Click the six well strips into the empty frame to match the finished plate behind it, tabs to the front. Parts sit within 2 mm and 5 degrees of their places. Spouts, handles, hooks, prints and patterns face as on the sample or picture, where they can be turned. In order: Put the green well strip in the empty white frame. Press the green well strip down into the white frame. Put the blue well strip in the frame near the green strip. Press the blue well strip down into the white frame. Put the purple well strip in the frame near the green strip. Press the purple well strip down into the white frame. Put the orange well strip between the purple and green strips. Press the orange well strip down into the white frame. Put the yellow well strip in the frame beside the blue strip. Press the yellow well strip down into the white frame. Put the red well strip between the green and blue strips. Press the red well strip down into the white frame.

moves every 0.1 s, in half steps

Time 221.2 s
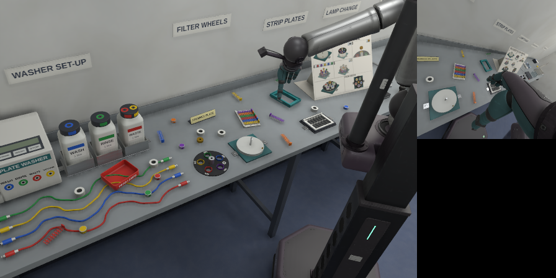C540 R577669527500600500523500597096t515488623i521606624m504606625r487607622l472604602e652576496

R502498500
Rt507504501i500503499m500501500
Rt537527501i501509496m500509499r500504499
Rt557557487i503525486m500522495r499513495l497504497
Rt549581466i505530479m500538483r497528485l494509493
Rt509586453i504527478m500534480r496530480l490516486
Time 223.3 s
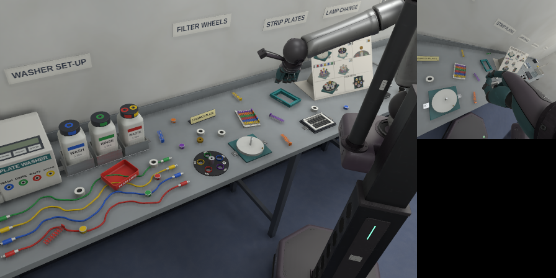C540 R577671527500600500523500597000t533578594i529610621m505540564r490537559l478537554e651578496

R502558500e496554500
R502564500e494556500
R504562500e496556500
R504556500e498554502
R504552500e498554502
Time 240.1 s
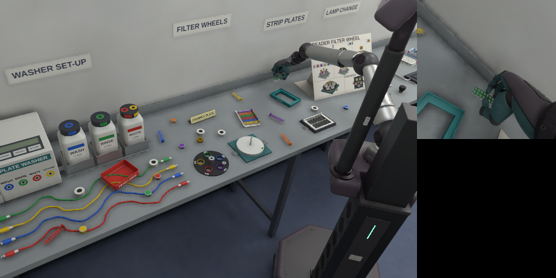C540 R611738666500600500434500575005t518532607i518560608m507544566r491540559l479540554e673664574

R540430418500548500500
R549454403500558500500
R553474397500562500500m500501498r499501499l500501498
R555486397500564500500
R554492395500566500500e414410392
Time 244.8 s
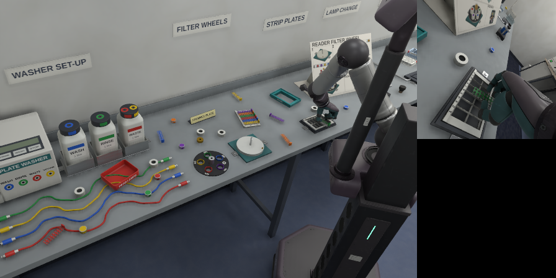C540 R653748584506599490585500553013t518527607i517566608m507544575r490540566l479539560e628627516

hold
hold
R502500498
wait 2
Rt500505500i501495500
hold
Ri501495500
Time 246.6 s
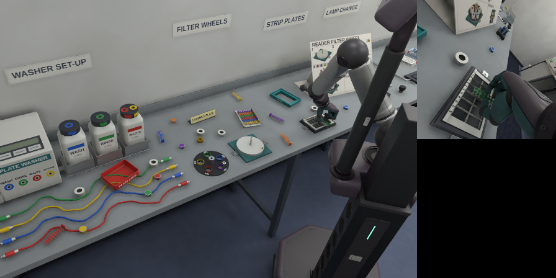C540 R654747584506599490585500553005t518532607i518560608m507544569r490540561l479539555e628626516

R493480512510500505500
R491488517515500509500m500500497r500501497l500500498
R489494519515502509500
R493498514512502507500m500500497l500501498
R496498508r499501498
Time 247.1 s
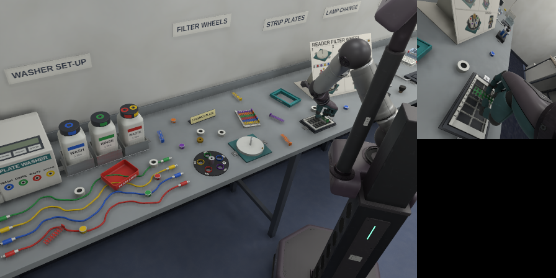C540 R651745587501600499585500552005t518532607i518560608m507544565r490541557l479540552e628625514

hold
Rm500501499r500501499l500501499
hold
hold
R502502498502498504500
R502504496502498506500
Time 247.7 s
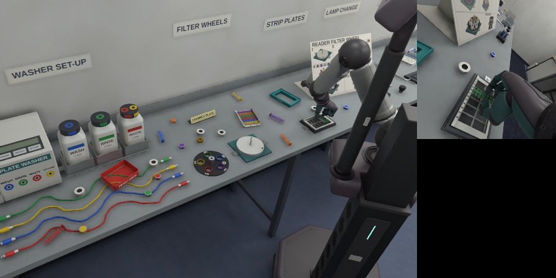C540 R651745588499600501585500553005t518532607i518560608m507545563r490542556l478541551e628626514

R502506496502498506500
R502510496
R502512498
R502514498
R502512498
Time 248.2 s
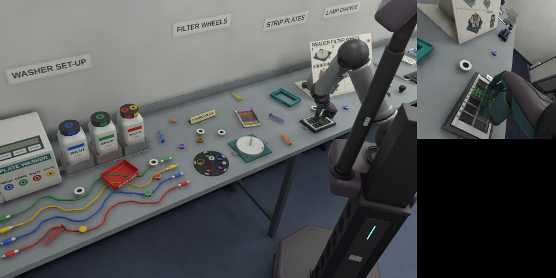C540 R651748587497600501585502553005t518532607i518560608m507545563r490542556l478541551e627626514

R502510498
hold
hold
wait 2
Rt500503498i501496498
Rt501500500i500499500
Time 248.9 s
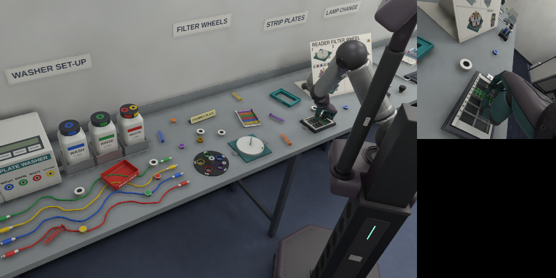C540 R651749587497600501585502553005t518532607i518560608m507545563r490542556l478541551e626627515

Rt500498500i500502500
Rt500497500i500503500
hold
Rt499500500i500502500m500499505r500500503l500500503
R500496500500500498500t500501500m500500506r500499504l500499503
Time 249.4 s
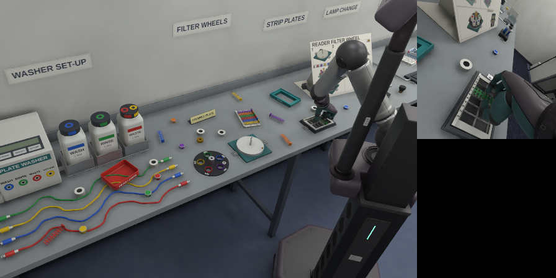C540 R651749587497600501585502553009t518529607i518563609m507545564r490542557l478541552e626627515

R500490502500502494500i500501499m500500506r500498507l501498506
R500488502500502492500m499500506l500499503
Rm499499505r500499505l500500503
Rr500500502l500500502
Rr500500502
Rl501500501
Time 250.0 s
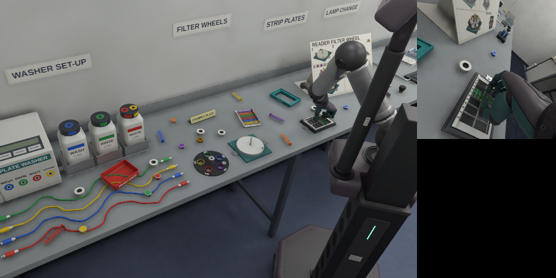C540 R651747588501600501585499553008t518530607i518564608m506544574r490540566l478539558e626628514

Rl501500501
Rt500505499i500495500
hold
Ri500495500l500500501
Rt500502500i501495500
Ri501495500
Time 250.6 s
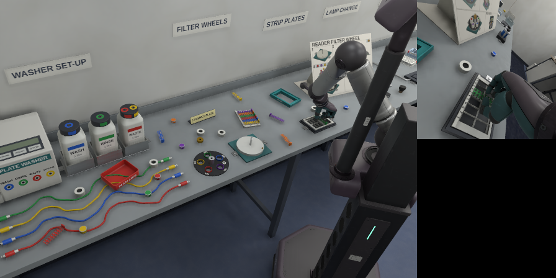C540 R651747588501600501585499553001t518535606i518558608m506543574r490540566l479539560e626628514

Rt500501500i501495500
Rt500502500i500495500
Rt500503500
Rt500503500
Rt500504500
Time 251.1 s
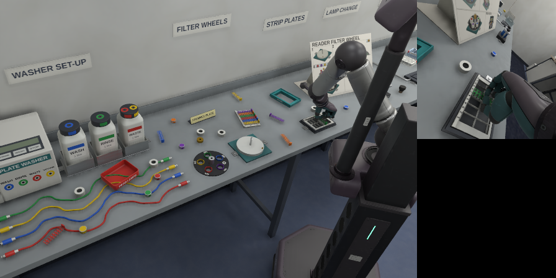C540 R651747588501600501585499553000t518538606i519552608m506543574r490540566l479539560e626628514

Rt500504500
Rt500502500
R502500500t500502499i501496498m500500499r500500499l500500499
R502506500m500500497r500500497l500500497
R502512498
